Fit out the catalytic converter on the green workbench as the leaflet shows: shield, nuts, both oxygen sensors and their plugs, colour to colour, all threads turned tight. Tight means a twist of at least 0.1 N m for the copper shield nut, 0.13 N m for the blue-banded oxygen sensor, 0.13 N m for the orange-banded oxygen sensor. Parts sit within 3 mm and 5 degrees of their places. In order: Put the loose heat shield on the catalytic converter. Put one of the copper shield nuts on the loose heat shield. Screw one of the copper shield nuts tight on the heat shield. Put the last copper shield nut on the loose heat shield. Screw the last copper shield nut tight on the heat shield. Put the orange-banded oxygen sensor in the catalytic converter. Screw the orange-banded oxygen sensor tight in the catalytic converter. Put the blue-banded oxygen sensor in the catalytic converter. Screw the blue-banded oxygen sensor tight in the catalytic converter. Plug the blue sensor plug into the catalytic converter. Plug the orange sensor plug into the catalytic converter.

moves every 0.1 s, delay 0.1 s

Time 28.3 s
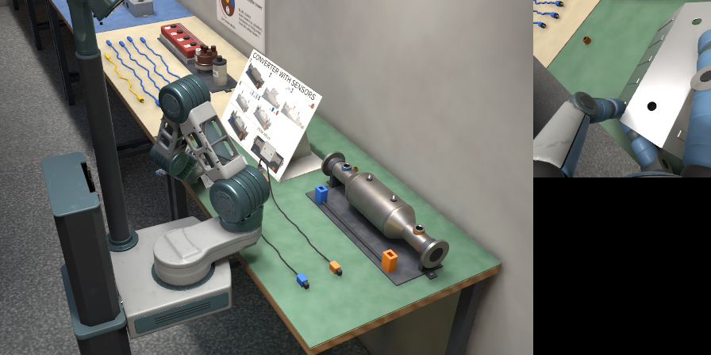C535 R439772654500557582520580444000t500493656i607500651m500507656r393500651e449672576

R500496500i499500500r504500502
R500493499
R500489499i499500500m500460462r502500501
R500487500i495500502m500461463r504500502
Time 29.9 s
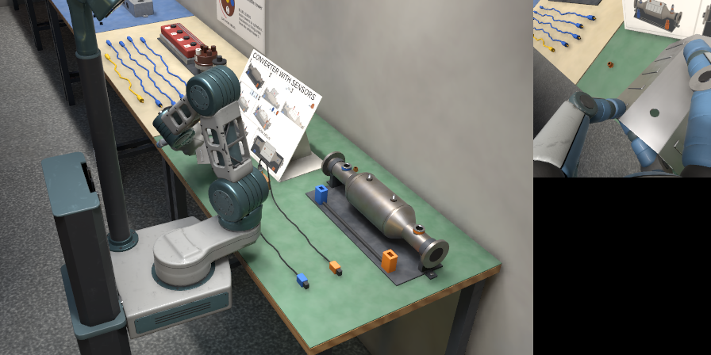C535 R439745654500558582520580444000t500493656i597500656m500507656r403500656e469659561

R500491500
hold
hold
R501498500500502499500
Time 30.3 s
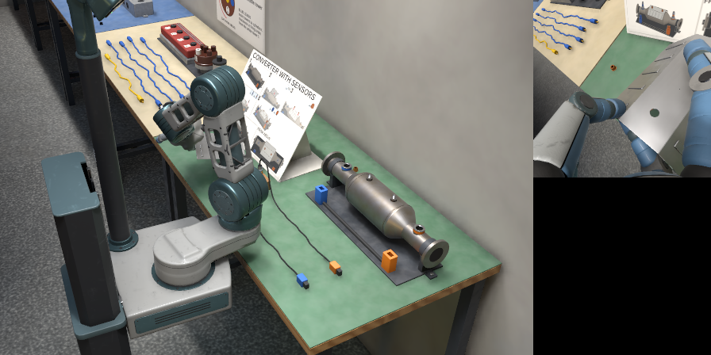C535 R439742654500558582520580444000t500493656i597500656m500507656r403500656e470659560

R502496501499505499500
R503493502498508499500
R506491503498512499500
R507489503498515499500
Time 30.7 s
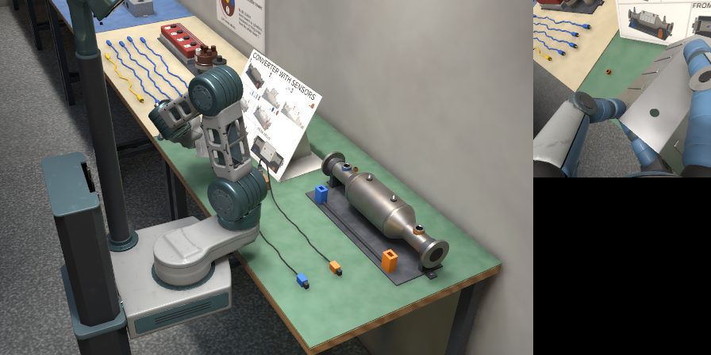C535 R441740655510559580514579440000t500493656i597500656m500507656r403500656e469659561

R508488503498518498500
R509487503498519498500
R510487503499519497500
R511487503501519497500
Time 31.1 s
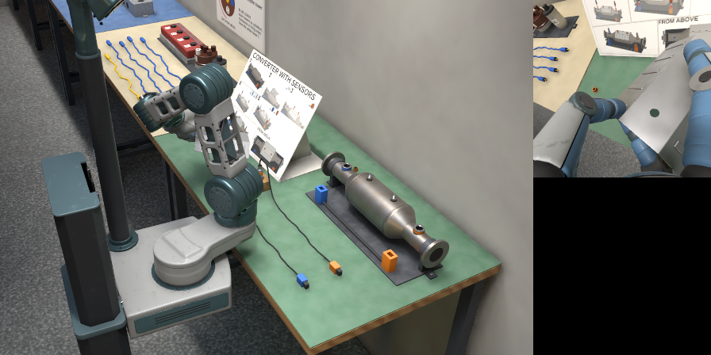C535 R446735656531561573499577436000t500493656i597500656m500507656r403500656e462660566

R511488503502520496500
R512488502503519496500
R514488500504519495500
R518488499504519495500
